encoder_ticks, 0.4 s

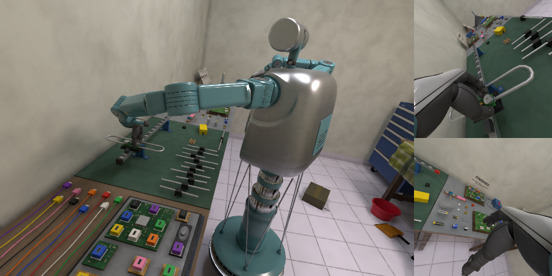R joints 35 104 -22 127 83 -58 37, 413 -401 1085, 0 0 -100, 100 0 0, 96, tips 15 -12 123, 21 106 124, 4 106 125. L joints 95 79 -111 78 132 -49 -70, 464 482 901, 0 1 -100, -67 74 1, 32, tips 15 -23 125, 24 -71 126, 6 -71 125. Torso joints 313. Base. Camera -285 946 1376, 55 -71 -44, -74 -66 14
2451,3234,1802,3495,2994,1393,2475,96,15,-12,123,21,106,124,4,106,125,3130,2946,789,2933,3548,1493,1250,32,15,-23,125,24,-71,126,6,-71,125,313,0,0,2048

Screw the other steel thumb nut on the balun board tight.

2451,3234,1802,3495,2994,1393,2475,96,15,-12,123,21,106,124,4,106,125,3140,2986,782,3003,3487,1561,1372,33,15,-23,125,24,-71,126,6,-71,125,313,0,0,2048
